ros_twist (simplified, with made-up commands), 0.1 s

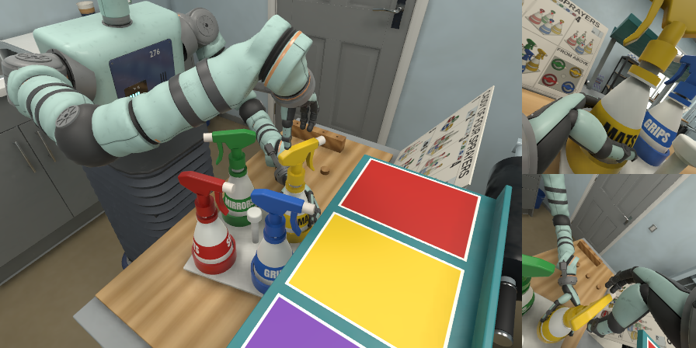R 569 -33 287, 0 0 -100, -1 100 0, 57, tips 13 4 104, 20 74 105, 6 74 105. L 573 -39 70, 21 -95 -24, -98 -21 -1, 73, tips 18 2 104, 23 -86 105, 7 -82 105. Base. Camera 793 -462 607, -44 61 -66, 82 57 -2

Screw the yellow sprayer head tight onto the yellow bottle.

right_twist: {linear: {x: 0.000, y: 0.005, z: -0.069}, angular: {x: -0.04, y: 0.00, z: 0.50}}
right_gripper: {position: 0.057}
right_thumb: {thumb_x: 0.000, thumb_y: 0.000, thumb_z: 0.000}
right_index: {index_x: 0.000, index_y: 0.000, index_z: 0.000}
right_middle: {middle_x: 0.000, middle_y: 0.000, middle_z: 0.000}
left_twist: {linear: {x: 0.001, y: 0.006, z: 0.000}, angular: {x: 0.00, y: 0.00, z: 0.00}}
left_gripper: {position: 0.057}
left_thumb: {thumb_x: 0.000, thumb_y: 0.000, thumb_z: 0.000}
left_index: {index_x: 0.000, index_y: 0.000, index_z: 0.000}
left_middle: {middle_x: 0.000, middle_y: 0.000, middle_z: 0.000}
cmd_vel: {linear: {x: 0.000, y: 0.000}, angular: {z: 0.00}}
